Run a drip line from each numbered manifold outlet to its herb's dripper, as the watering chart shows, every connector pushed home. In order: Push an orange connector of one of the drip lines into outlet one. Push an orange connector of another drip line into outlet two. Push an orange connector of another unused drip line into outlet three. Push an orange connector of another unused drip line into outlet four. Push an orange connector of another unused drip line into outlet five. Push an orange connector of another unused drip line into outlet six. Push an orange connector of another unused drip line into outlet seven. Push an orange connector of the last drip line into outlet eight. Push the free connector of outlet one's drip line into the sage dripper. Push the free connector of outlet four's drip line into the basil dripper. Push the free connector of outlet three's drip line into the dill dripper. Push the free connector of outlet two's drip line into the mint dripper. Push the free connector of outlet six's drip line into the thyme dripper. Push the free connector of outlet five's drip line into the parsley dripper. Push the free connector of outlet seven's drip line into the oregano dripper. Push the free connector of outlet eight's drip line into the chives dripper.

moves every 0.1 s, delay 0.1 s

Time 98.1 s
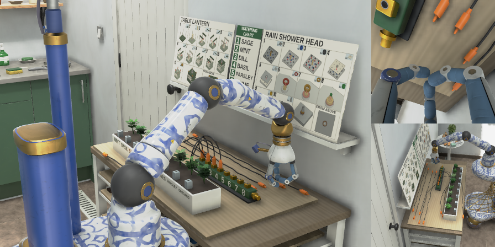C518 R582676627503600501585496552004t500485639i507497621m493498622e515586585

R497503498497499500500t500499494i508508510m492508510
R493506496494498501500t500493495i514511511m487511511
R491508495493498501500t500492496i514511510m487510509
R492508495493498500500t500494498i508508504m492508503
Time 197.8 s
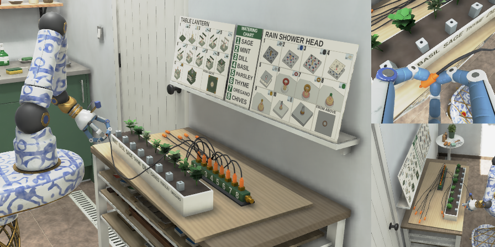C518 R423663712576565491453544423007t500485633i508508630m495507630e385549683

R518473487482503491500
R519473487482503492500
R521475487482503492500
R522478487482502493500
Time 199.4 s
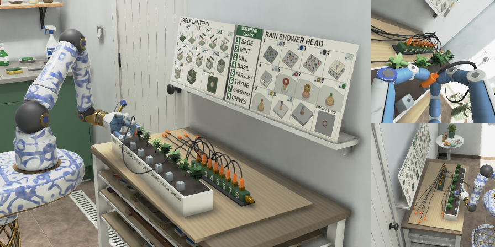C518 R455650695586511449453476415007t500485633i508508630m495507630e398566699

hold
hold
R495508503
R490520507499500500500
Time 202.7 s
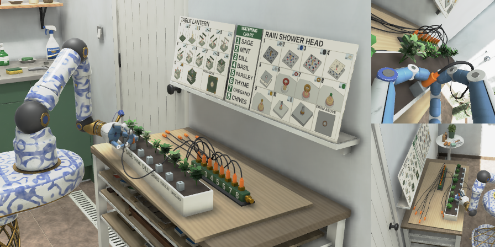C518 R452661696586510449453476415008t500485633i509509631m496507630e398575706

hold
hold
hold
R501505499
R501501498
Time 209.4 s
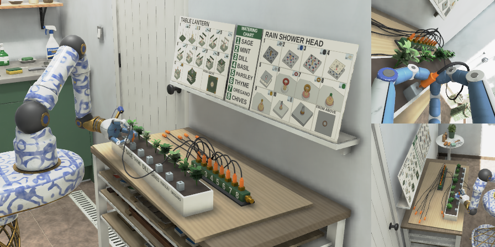C518 R452655695586509449453475416007t500485634i507508631m495507631e397571704

R500497500t500515489i488489489m510490489
hold
Rt500516489
hold
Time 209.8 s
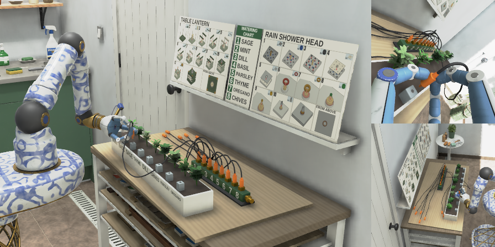C518 R452653695586509449453474416007t500485634i507508631m495507631e396569702

hold
hold
hold
hold
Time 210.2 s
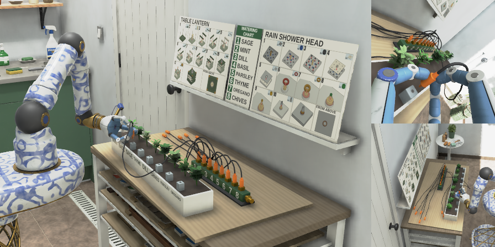C518 R452653695586509449453475416007t500485634i507508631m495507631e396569703

R500501501
R499506503
R499510504499500500500
R500510502
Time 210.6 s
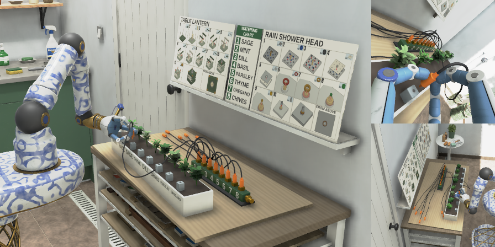C518 R452654696586509449453475416007t500485634i507508631m495507631e396570703

R501508498
R501505496
R501504497
R501505499
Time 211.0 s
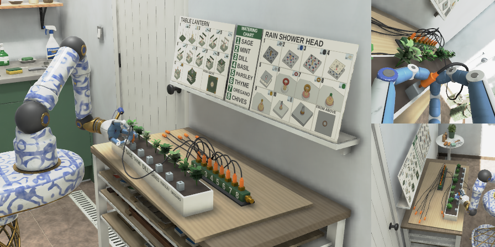C518 R452657696586508449453474416007t500485634i507508631m495507631e397573705

R500507500
R500506500t500517488i486487486m512489487
Rt500519486i484486484m514488485
Rt500520485i482485482m515487483
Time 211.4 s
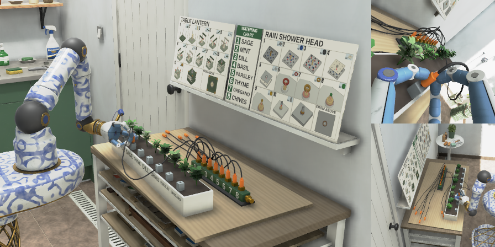C518 R452659696586508449453474416007t500485634i508509631m495507631e397575706

hold
R500503500
R500506500
R500510499
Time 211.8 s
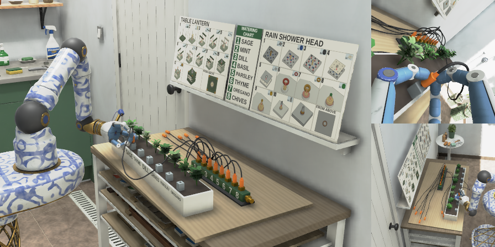C518 R452659696586509449453474416007t500485634i508509631m495507631e397575706

R500512499
R500510500
R500510500
hold
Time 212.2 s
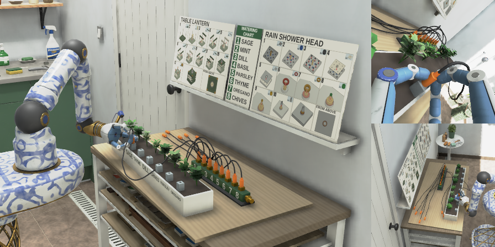C518 R452661696586508449452475416008t500485634i509509631m496507630e398577707

hold
hold
hold
hold
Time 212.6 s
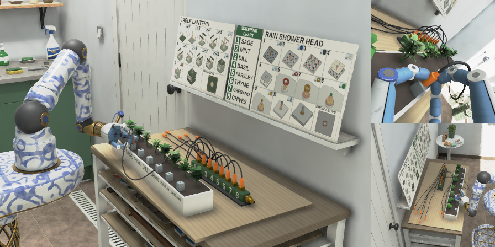C518 R452661696586509449452476415008t500485634i509509631m497507630e398576707

hold
R500505500
R500500500
R500499499
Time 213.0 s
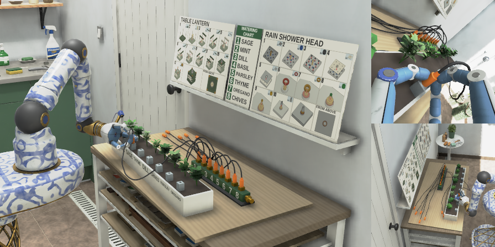C518 R452661696586509449453475416008t500485634i508509631m496507630e398576707

R500498499
hold
Ri483486483m516487483
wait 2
R500504500
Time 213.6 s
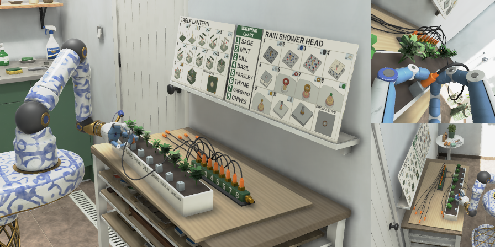C518 R452660696586509449453474416007t500485634i507508631m495507631e397576707

R500508500
R500510500
R501511500
hold
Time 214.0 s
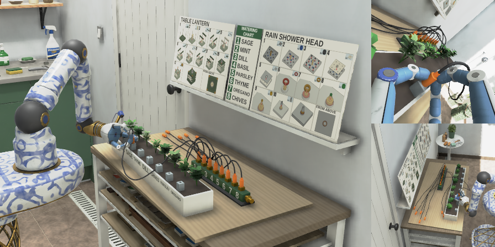C518 R452661696586508449452475416008t500485634i508509631m496507630e397577708

hold
hold
R500505500
R500500499
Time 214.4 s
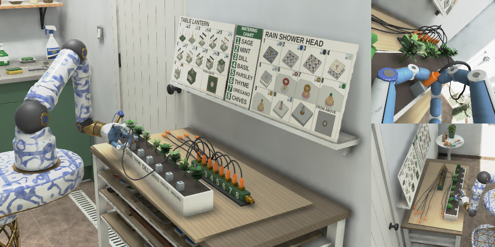C518 R452661696586509449453476415008t500485634i509509631m497508630e398576707

R500499499
R500498500
hold
hold
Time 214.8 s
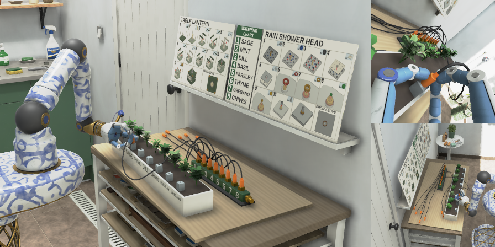C518 R452660696586509449453474416007t500485634i508509631m496507631e397576707

hold
R500498499
R500496499
R500491499
R500486499
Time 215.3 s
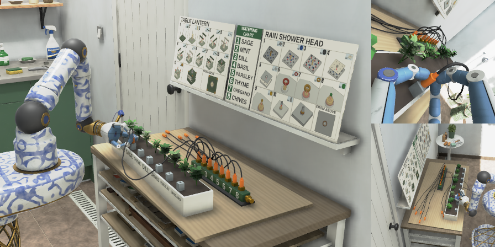C518 R452660696586509449453474416007t500485634i507508631m495507631e397575707

R500483499
R501485500t500518487i484487486m514488486
R501490500t500515490i488489490m511490490
hold
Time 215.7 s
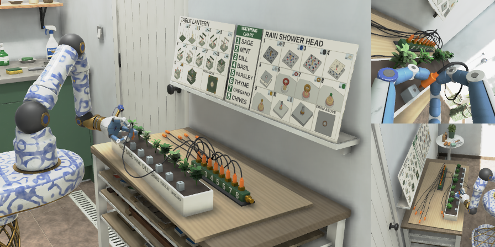C518 R452653695586509449453474416007t500485634i507509631m495507631e396570703

Rm511490489
Rt500516489
R500501501
R498507503500500499500
R497512504501500499500e504513508
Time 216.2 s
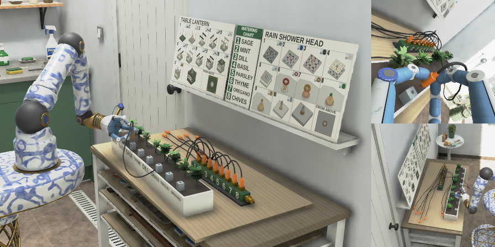C518 R452652695586509449453474416007t500485634i507509631m495507631e396569703

R498512502501500499500
R501508498
R502506496
R502504497
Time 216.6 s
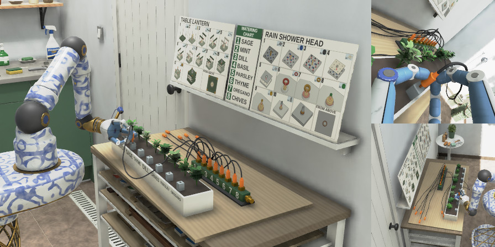C518 R452657696586508449452475416007t500485634i507509631m495507631e397574705

R501505499
R499507500i487488488m512490488
R499506500t500518487i485487486m514488486
Rt500519485i483485483m515487483
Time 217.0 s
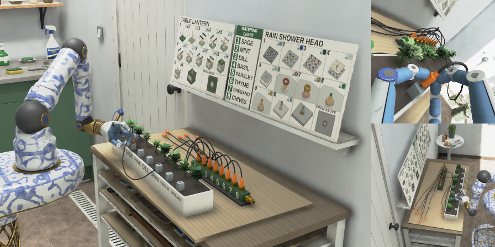C518 R452659696586508449452476416008t500485634i508509631m496507631e398575706

Rt500520485m516487483
Ri482485483
R500503500
R500505500
R500508499
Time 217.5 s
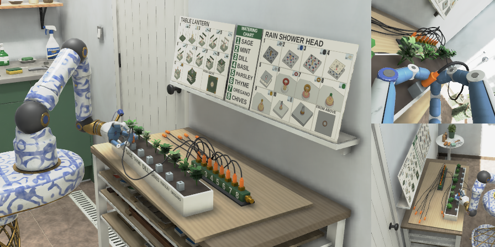C518 R452659696586508449452476416007t500485634i508509631m496507631e398575707

R500510499
R500508500
hold
hold
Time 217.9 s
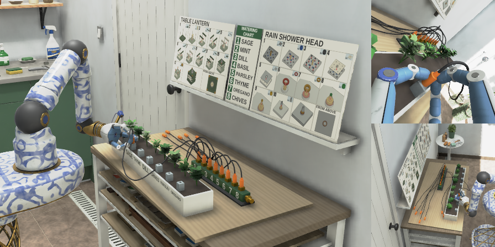C518 R452661696586508449452476416008t500485634i508509631m496507631e398577707

hold
R500504500
R500501500
R500499499
R500498499
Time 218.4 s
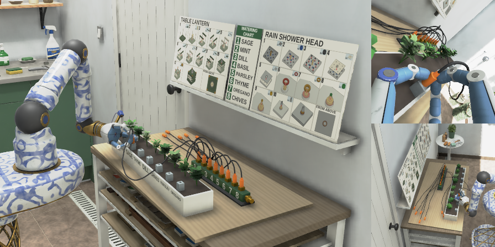C518 R452660696586508449452476415007t500485634i508509631m496507631e398576707

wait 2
R500500500t500516489i486489488m512490488
Rt500506497i495496497m505496497
Rt500499500i500499500m500500501
Rt500499500i501500500m499500500
Rt500499499i501500499m499501499
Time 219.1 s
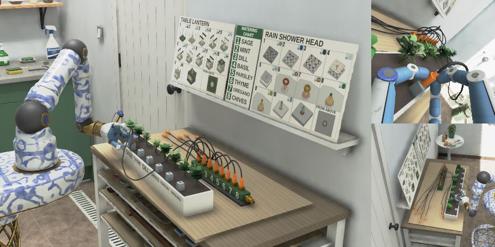C518 R452660696586508449452475416010t500483635i508509632m495508632e398576707

Rt500498499i502501499m498501499
R500498500t500495499i505502500m493503500
R498495501t500491498i511503500m485505500
R493493504t500496498i509502501m487503501
R490492506t500500499i506500501m493501501
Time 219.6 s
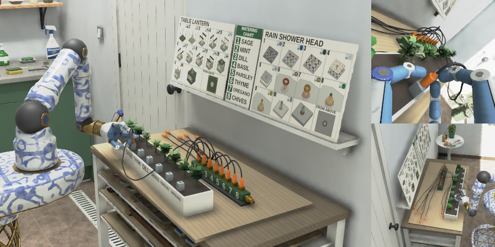C518 R451659696586508449452475416022t500477634i514511632m488511631e397575707

R492492505503502504500m498500501
R496493503506505507500
R499493501508508510500
R499492502509509512500
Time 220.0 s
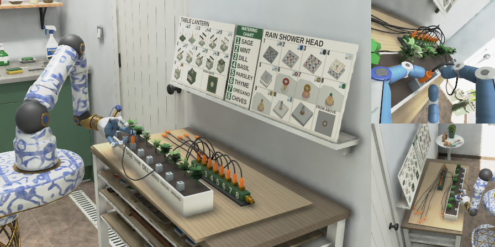C518 R448656698584515447451476416030t500477633i519511632m481512632e396570703

R499490502510509513500
R500489503511510513500t500499500
R499489502511511513500
R498488502511511512500
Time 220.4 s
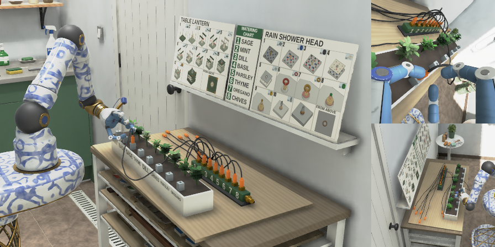C518 R447653698572537441445478420029t500477633i520511633m481512632e398560693

R499487502511510512500
R499486503512510512500
R499486503512510511500
R499485503512511511500
